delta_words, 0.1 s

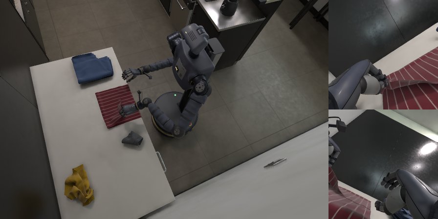R -162 1399 899, -72 35 -59, -34 -93 -15, 44, tips 15 17 124, 21 77 125, 4 76 125, -13 77 122, -28 79 109. L -169 1389 597, -50 86 -10, 80 50 34, 0, tips 16 -46 123, 22 -53 126, 5 -49 125, -13 -47 122, -28 -49 110. Base. Camera 2252, 10 90 42, 99 -11 0

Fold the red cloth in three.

R open 1t500501500i500500500m500500500r500500500l500500500 L right 13 down 19 away 2 tipnear 3 ccw 1 tipleft 3 open 1t505462475i496528486m500513493r500499500l500500500
